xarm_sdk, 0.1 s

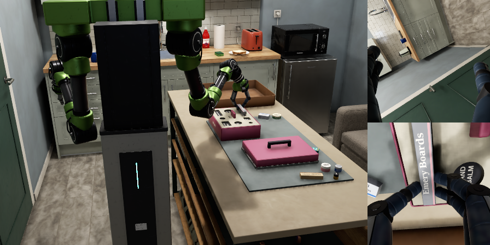R 484 -572 109, 0 0 -100, -5 100 0, 15, tips 0 -18 145, 12 15 147, -12 15 146. L 499 350 247, 89 -10 -45, -36 45 -82, 126, tips 0 75 145, 12 -74 147, -12 -74 147. Base. Camera -1467 -47 827, 92 -10 -38, -11 -99 -2
right.set_servo_cartesian([484.1, -571.5, 109.0, -179.9, -0.2, -177.2])
right.set_gripper_position(103)
right.move_thumb(0.0, -17.9, 145.0)
right.move_index(11.5, 14.6, 146.7)
right.move_middle(-11.5, 14.5, 146.4)
left.set_servo_cartesian([498.7, 350.4, 246.8, -118.9, 21.3, -107.7])
left.set_gripper_position(850)
left.move_thumb(0.0, 75.2, 145.4)
left.move_index(11.5, -74.1, 146.5)
left.move_middle(-11.5, -74.1, 146.5)
base.move(0.0, 0.0, 0.0)

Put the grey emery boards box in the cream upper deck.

right.set_servo_cartesian([484.1, -570.2, 108.1, -180.4, -0.5, -176.2])
right.set_gripper_position(2)
right.move_thumb(0.0, -10.5, 142.7)
right.move_index(11.5, 7.0, 144.0)
right.move_middle(-11.5, 7.6, 144.8)
left.set_servo_cartesian([498.7, 350.2, 246.8, -119.0, 21.3, -107.7])
base.move(0.1, 0.2, 0.0)
